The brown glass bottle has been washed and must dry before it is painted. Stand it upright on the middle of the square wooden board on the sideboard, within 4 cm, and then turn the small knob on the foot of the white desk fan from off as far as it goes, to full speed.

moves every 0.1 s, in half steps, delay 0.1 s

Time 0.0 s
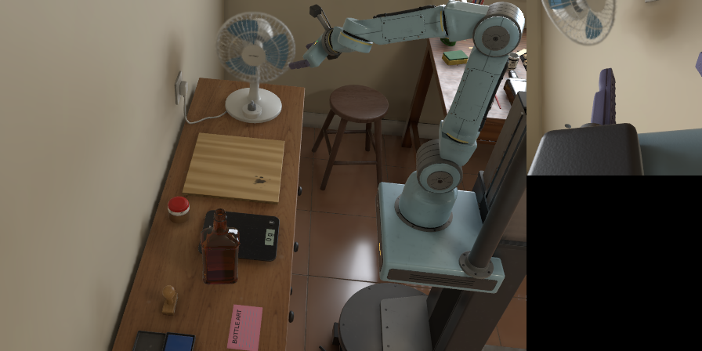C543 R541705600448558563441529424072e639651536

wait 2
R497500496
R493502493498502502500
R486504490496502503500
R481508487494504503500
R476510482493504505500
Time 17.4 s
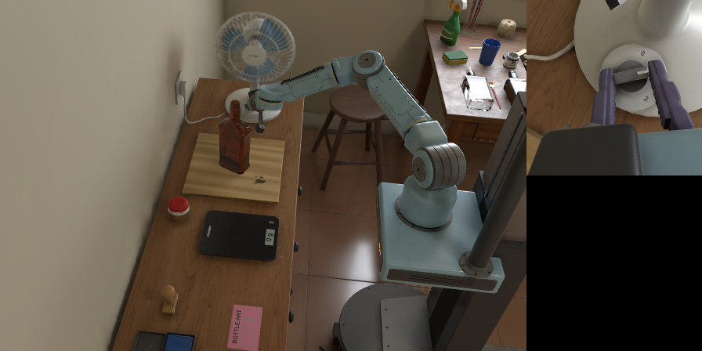C543 R502804666466567567590501544031e595739629

R499500506496536511500
R499500506496538513500e461490479
R502500508496538513500
R502500508498536513500
R502498508501536514500
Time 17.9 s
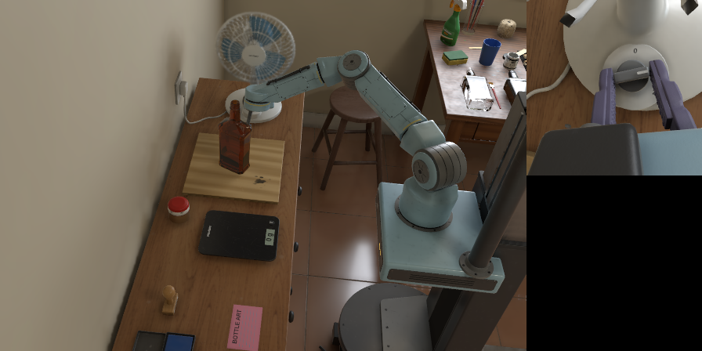C543 R502803667487567573599507511032e583735623

R502498508503536514500
R503498507503536514500
R503498507505536513500
R503498507505536513500
R503498507505536513500
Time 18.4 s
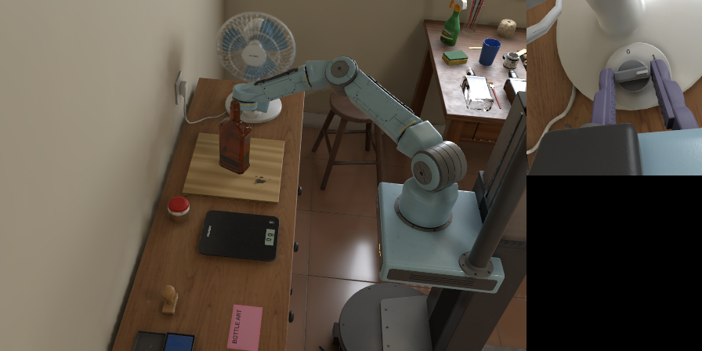C543 R502803669507566575596515478033e573738617

R503498507507536513500
R505498507508536511500
R505498507510536510500
R505498507510534510500
R505498507510534510500
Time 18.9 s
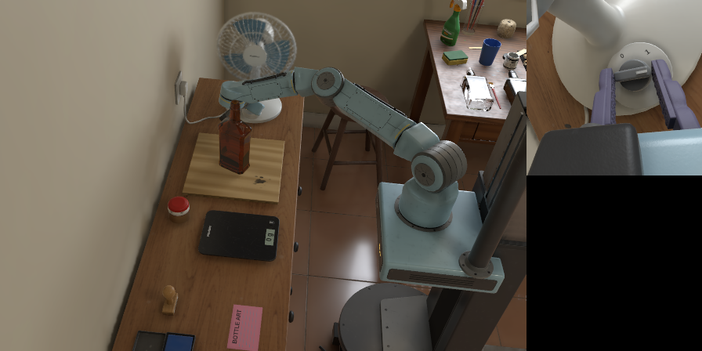C543 R503802670529564571582523447033e563744610

R503498506510532508490
R505498503508528509500
R502498502505518507500
hold
R500500498503504504500
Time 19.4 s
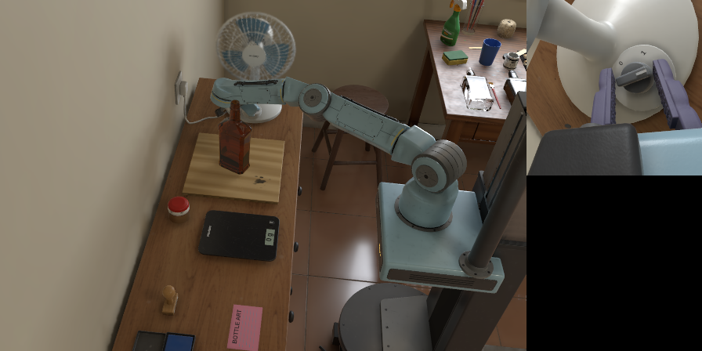C543 R505801671543562566566529430035e554752601

hold
hold
hold
hold
hold
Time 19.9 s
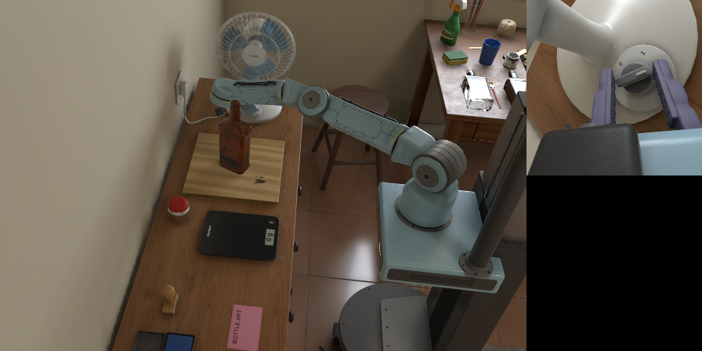C543 R505801671543562566565530430034e554753601

hold
hold
hold
hold
hold
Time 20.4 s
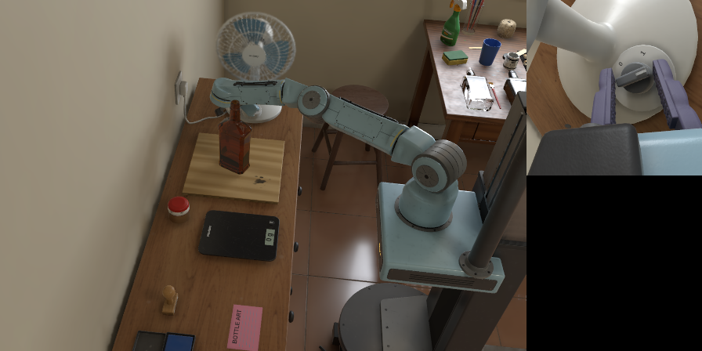C543 R505801671543562566565530430034e554753601

hold
hold
hold
hold
hold
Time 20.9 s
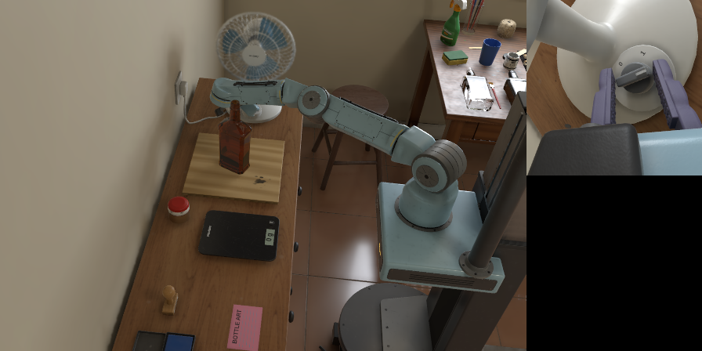C543 R505801671543562566565530430034e554753601

hold
hold
hold
hold
hold
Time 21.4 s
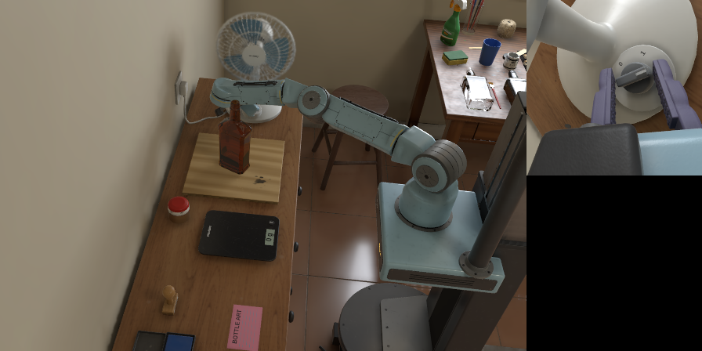C543 R505801671543562566565530430034e554753601

hold
hold
hold
hold
hold
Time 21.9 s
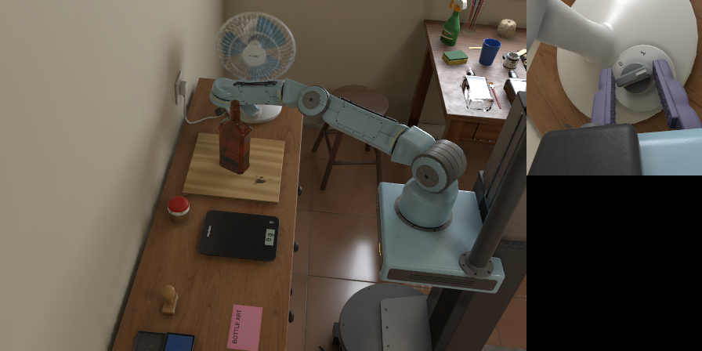C543 R505801671543562566565530430034e554753601

hold
hold
hold
hold
hold
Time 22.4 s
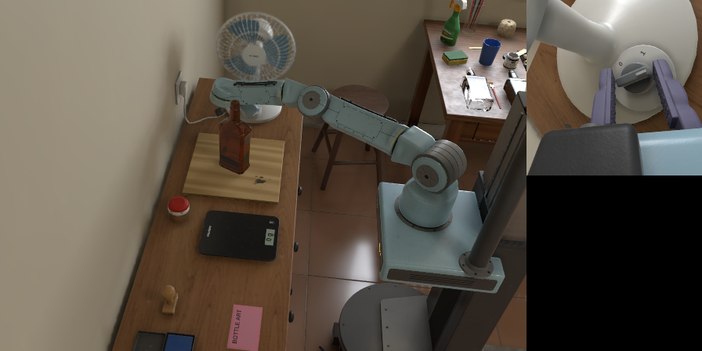C543 R505801671543562566565530430034e554753601

hold
hold
hold
hold
hold
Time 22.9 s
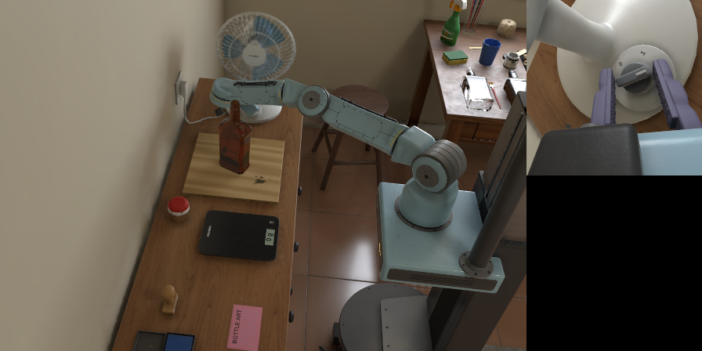C543 R505801671543561566565530430034e554753601

hold
hold
hold
hold
hold
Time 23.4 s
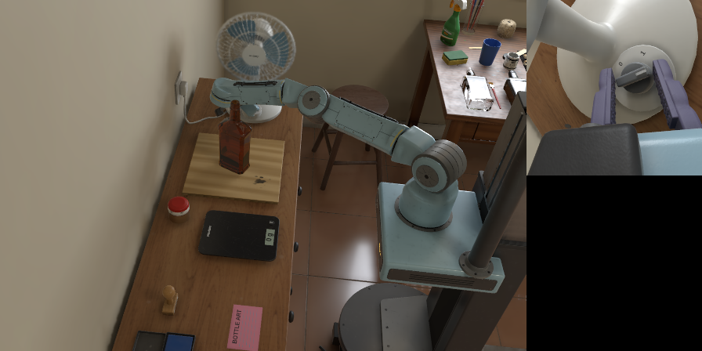C543 R505801671543561566565530430034e554753601

hold
hold
hold
hold
hold
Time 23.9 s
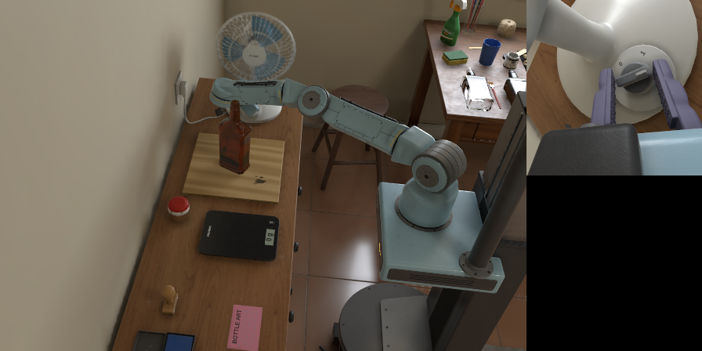C543 R505801671543561566565530430034e554753601

hold
hold
hold
hold
hold
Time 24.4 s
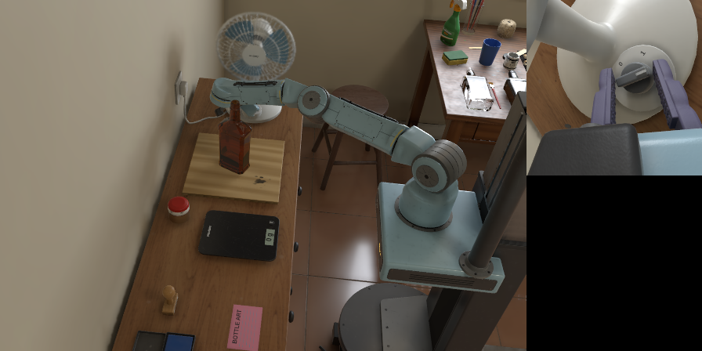C543 R505801671543561566565530430034e554753601

hold
hold
hold
hold
R498500498503502504517
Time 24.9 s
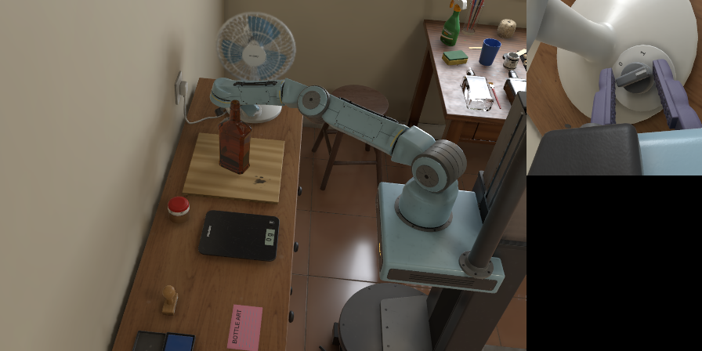C543 R505801671543561566565530430034e554753601

hold
hold
hold
hold
hold
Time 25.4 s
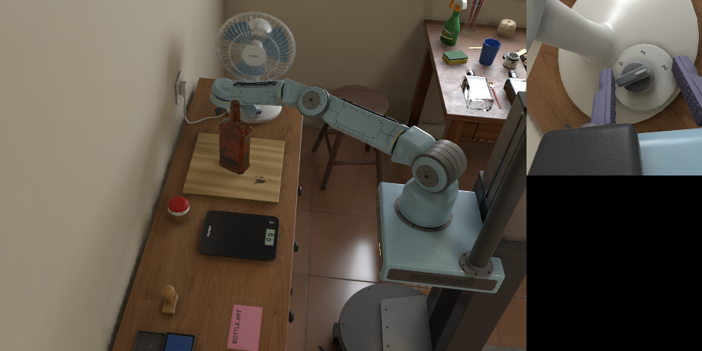C543 R504801671543561566564531430052e554753601

R498500498
R492500500
R486498501498496500500
R485498499498488498500
R487496496497480496500
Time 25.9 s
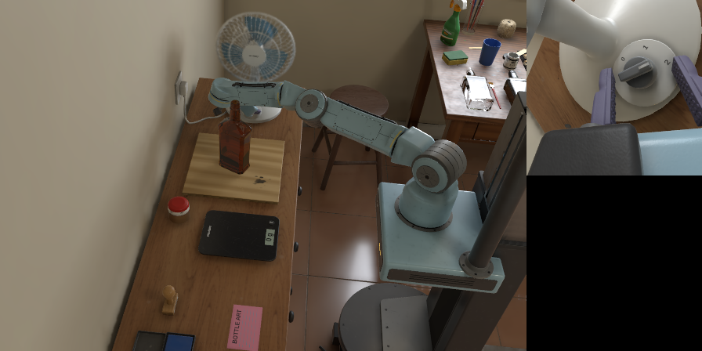C543 R502801671541562567565531431052e553754599

R486496492495470497500e539454543
R486496489493466497500e549452546
R491496487493464497500
R493498483493464497500
R499498482493464497500
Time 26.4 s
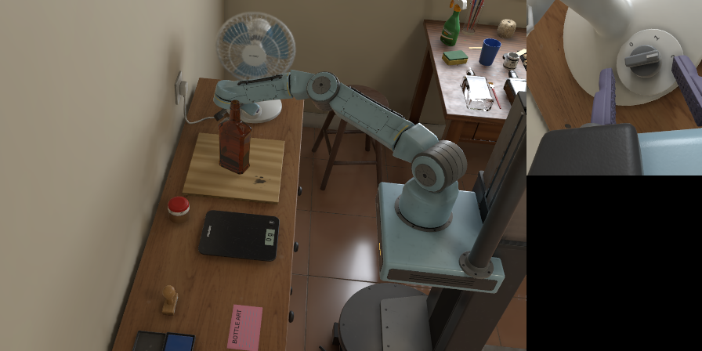C543 R499800668525564573582526449052e561744608

R501498482493462495500
R501500485493464495500
R501500485491464496500e549482531
R502498487493464497500
R510498486493464497500
